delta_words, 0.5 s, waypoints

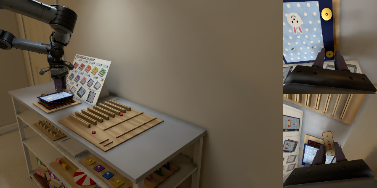R -460 405 1236, 0 100 0, -25 0 -97, 30. L -564 483 1447, 0 100 0, -51 0 86, 33. Base. Camera 555, 0 34 94, 100 1 0

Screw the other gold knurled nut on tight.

R right 0 close 3 L right 1 tipaway 0 close 9 B500500500
